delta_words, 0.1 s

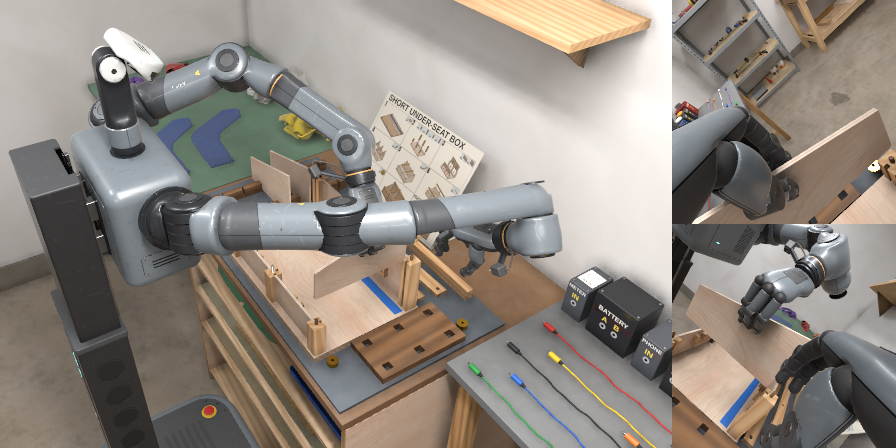R 247 895 1007, -20 95 24, -64 -31 70, 46, tips 17 16 123, 26 78 125, 6 78 125, -13 40 66. L 65 915 1066, -1 100 0, -41 0 91, 0, tips 17 -37 123, 24 -54 125, 6 -53 124, -13 -50 121. Base. Camera 1196, 0 62 78, 100 -1 0

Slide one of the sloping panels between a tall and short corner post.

R away 1 close 1t500500500i500500500m500499500r500500500 L right 3 down 2 away 2 tipnear 2 tipright 1 open 1t504471486i498520491m500507497r500504498 B500500500
